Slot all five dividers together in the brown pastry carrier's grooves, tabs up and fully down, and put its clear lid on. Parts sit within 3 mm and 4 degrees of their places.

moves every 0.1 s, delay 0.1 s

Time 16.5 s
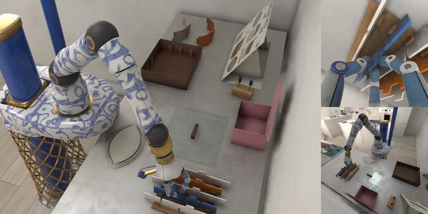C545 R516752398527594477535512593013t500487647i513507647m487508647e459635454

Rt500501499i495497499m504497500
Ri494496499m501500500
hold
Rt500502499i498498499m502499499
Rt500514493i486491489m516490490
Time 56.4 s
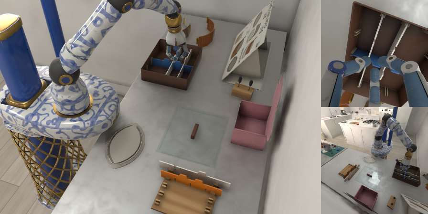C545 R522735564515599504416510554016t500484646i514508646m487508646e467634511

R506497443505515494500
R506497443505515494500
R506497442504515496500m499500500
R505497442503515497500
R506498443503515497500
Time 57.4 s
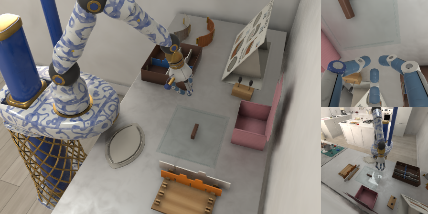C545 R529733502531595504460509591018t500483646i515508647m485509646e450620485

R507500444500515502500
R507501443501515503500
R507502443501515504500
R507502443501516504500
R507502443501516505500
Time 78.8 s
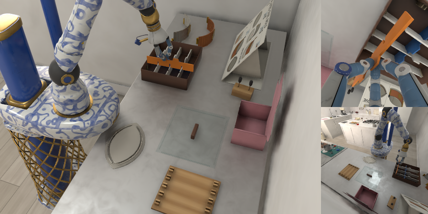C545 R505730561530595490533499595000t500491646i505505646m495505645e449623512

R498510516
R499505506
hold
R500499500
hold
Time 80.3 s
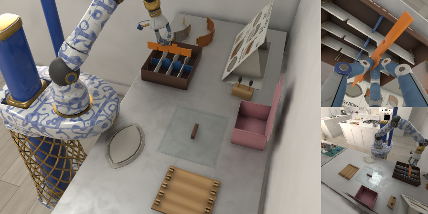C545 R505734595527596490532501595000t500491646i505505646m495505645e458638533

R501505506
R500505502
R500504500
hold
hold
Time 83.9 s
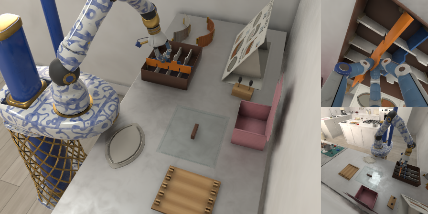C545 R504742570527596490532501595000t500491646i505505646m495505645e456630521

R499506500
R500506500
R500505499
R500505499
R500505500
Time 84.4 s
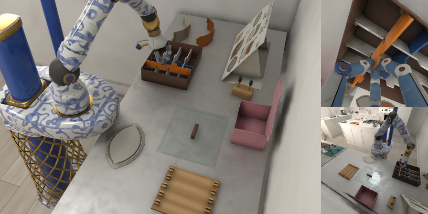C545 R504745570527596490532501595000t500491646i505505646m495505645e457631522

R500505500
R500505500
R500505500
R500506500
R500506500
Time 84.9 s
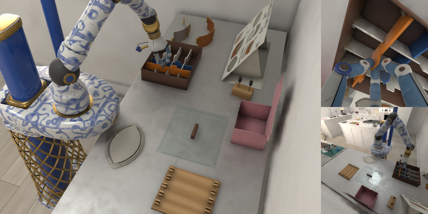C545 R504748570527596490532501595000t500491646i505505646m495505645e458633524

R500505500
R500505500
R500505500
R500505500
R500505500
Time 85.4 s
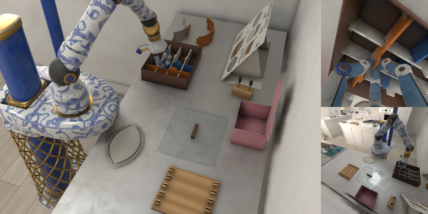C545 R504751570527596490532501595000t500491646i505505646m495505645e459634525

R499506500
R499505500
hold
R500500500
hold
hold
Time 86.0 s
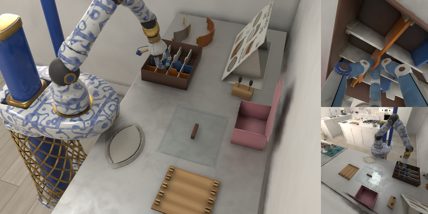C545 R504753570527596490532501595000t500492646i505505646m495505645e459635526

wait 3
Rt500516491i482488486m518489487
Rt500499500i499500500m501500500
Ri501500500m499500500
Rt500499500i501500500m499500500
Rt500499499i501500499m499500499
Rt500498499i502501499m498501499
Rt500492500i508504500m493503500
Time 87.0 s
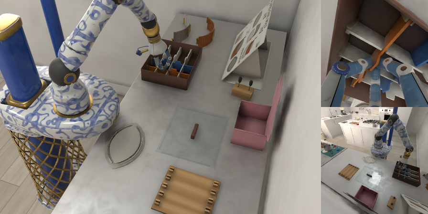C545 R504753570527596490532501595005t500488646i507507646m492507645e459635526

Rt500491500i509503500m492503501
Rt500495501
Ri504501501m496501501
R500494500
R500484500
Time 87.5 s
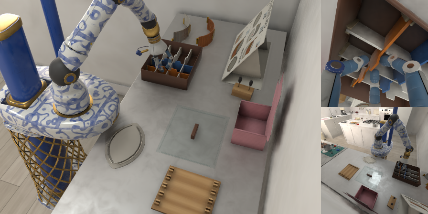C545 R504753570527596490532501595022t500480647i516510646m484509646e459635526

R501474496501501500500
R503467490503504500500
R507468479506509499500
R511475465511514499500
R515483454514519499500
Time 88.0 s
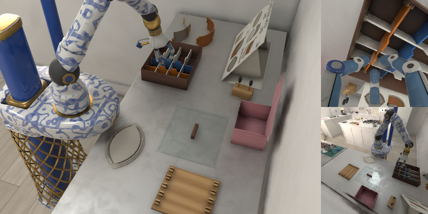C545 R506738564527596495540493591022t500481647i516510647m484509646e454627517

R517489448515522500500
R518493447515523500500
R518495446513523501500
R518496446510524501500
R518498446508524501500
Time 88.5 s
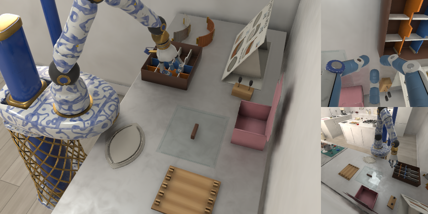C545 R516733536528596509573473563022t500481647i516510647m484509646e448619499

R518499447506524501500
R518500446505524501500
R518501447504525501500
R518502447504525502500
R518504447505524502500
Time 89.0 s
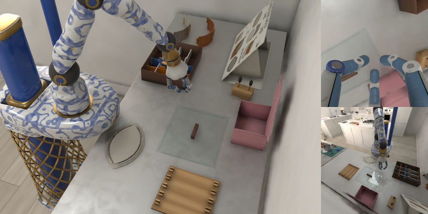C545 R526733507530595506593470521022t500481647i516510647m484509646e449619489

R518506446507524503500
R518507448507523503500
R517510451507522503500
R514515459505519503500
R510522469504514502500
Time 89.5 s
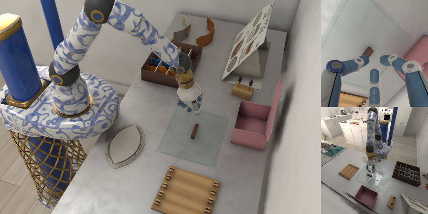C545 R536738479526596506594476476022t500481647i516510647m484509646e456624477

R507526481502509501500
R503525491
R500518498
hold
hold
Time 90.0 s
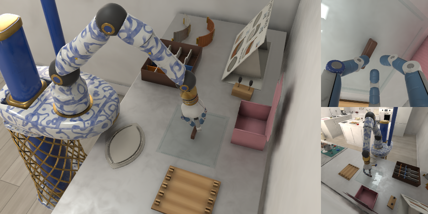C545 R538749472525597506591479465022t500481647i516510647m484509646e465631472

R500500501
hold
R500503500t500495500i505502500m495503500
R499507499501500500500t500492500i507503500m493504500
R499510499i506503500
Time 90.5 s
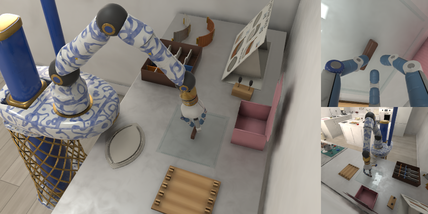C545 R538750472525597506591479465027t500478647i518511647m482511646e465631472

R500510499
R500510500
R500509500
R500509500
R500509500
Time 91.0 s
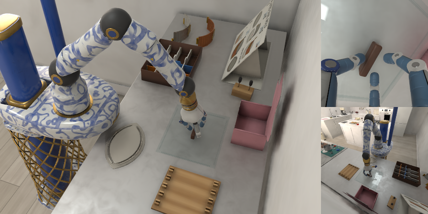C545 R538756472525597507591479465038t500473647i523513647m477513646e468634471

R499507500
hold
R500500500
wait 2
Rt500505500i495497500m504498500
hold
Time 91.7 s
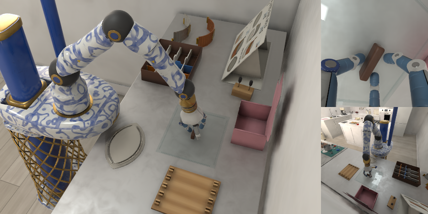C545 R538758472525597507591479465038t500473647i523513647m477513646e469636470

Rt500505500i495497500m504498500
Rt500505500i495497500m504498500
Rt500500499i495497500m504498501
Ri495497499m504497500
Rt500499500i494497499m504497500
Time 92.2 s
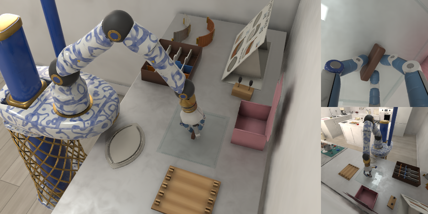C545 R538758472525597507591479465025t500479647i516509647m482511647e469636470

Ri494497499m505497499
Rt500499501i495497500m505497500
Rt500499500i495496500m505497500
Ri495496500m505497500
Ri494496499m505496499
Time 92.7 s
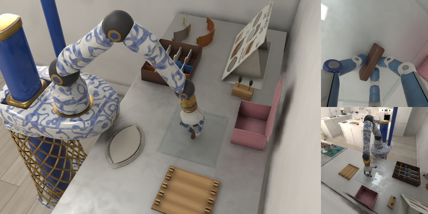C545 R538758472525597507591479465018t500476647i510507648m488507647e469636470

Ri494496499m506496500
Rm506496499
Rt500507498i492494495m507495496
Rt500519492i478486483m521487484
Rt500529484i467480468m532481469
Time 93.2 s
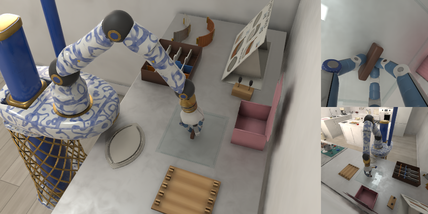C545 R538758472525597507591479465010t500476647i506504648m493504648e469636470

Rt500532481i465479462m534480464
R500493500i465478463m534480465
R500484500
R500473500i465479464
R500463500
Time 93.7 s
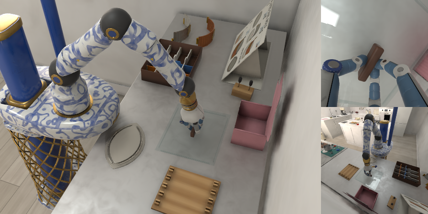C545 R538754472525597507591479465007t500478646i504504646m495504646e468634471

R499458503
R498458508
R496465520500500501500
R493474535501500502500
R491482546501500502500
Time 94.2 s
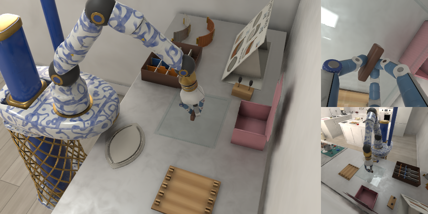C545 R537734478524597507591479465007t500478646i504504646m494504646e457625476

R490487551501500503500
R489491554
R489492555501500502500
R489493556501499502500
R489495556501499502500
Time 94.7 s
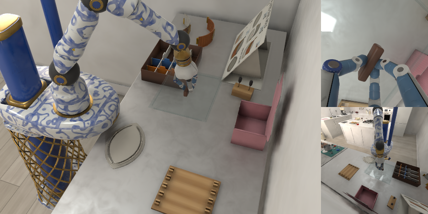C545 R531728507521597508592483465007t500478646i504504646m494504646e452621488

R491496556
R491496556500500501500
R490498556
R490500556501500501500
R491501556
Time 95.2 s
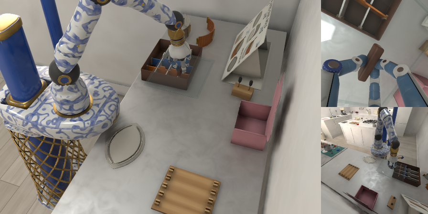C545 R525727538519598508593485465007t500478646i504504646m494504646e452621500

R491503556
R491505556502500500500
R491507555
R492509552502500500500
R493511549502500500500
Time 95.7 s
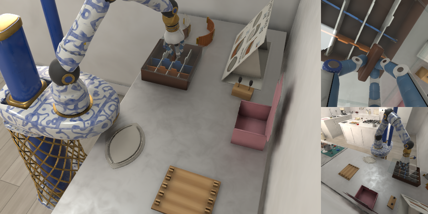C545 R520731568518598510593487465007t500478646i504504646m494504646e455627514

R494513539502500500500
R495515526
R497512513
R499505504
hold
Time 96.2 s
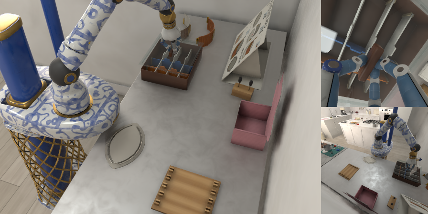C545 R517738584517598512593488465007t500478646i504504646m494504646e458634525

R500498499501500500500
hold
R500499500
R500501500501499500500
R500503499501498500500
